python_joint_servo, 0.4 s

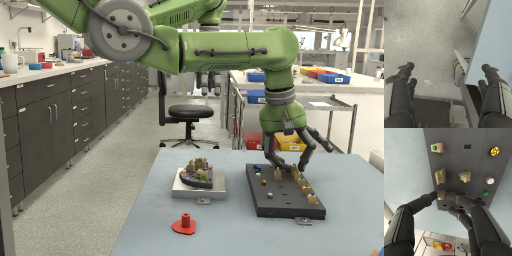R joints -18 10 32 50 158 91 -2, 587 -12 38, 22 16 -96, -97 16 -19, 12, tips 18 -26 147, 18 2 142, -18 8 146, -18 -99 132. L joints 20 -20 71 59 55 -141 125, 453 333 157, 0 0 -100, 0 -100 0, 126, tips 18 74 147, 18 -74 147, -18 -74 147, -18 74 147. Torso joints 841. Base. Camera 307 -755 298, 9 97 -24, 100 -9 2
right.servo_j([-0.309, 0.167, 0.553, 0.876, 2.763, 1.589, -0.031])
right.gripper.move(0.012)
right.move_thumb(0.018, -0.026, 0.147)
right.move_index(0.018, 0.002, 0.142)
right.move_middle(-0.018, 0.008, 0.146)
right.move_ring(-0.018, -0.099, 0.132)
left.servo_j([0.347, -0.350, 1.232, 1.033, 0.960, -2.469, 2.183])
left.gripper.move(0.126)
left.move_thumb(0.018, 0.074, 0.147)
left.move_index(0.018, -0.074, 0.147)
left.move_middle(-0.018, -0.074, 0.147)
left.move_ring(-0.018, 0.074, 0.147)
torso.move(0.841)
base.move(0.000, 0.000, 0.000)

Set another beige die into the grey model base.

right.gripper.move(0.000)
right.move_thumb(0.018, -0.019, 0.146)
right.move_index(0.018, -0.007, 0.136)
